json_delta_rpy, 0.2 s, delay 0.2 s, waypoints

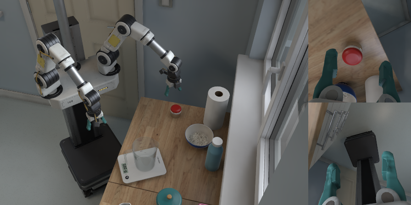R 398 -59 135, 0 0 -100, 0 -100 0, 72. L 403 403 143, 0 0 -100, 0 100 0, 72. Camera 1492 -376 1464, -59 35 -73, 51 86 0

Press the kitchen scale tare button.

{"right": {"position": {"x": -0.3, "y": 0.1, "z": 0.4}, "rotation": {"roll": 0.1, "pitch": -0.1, "yaw": 0.0}}, "left": {"position": {"x": 53.2, "y": -8.6, "z": -60.0}, "rotation": {"roll": 0.0, "pitch": -0.1, "yaw": 0.0}}}
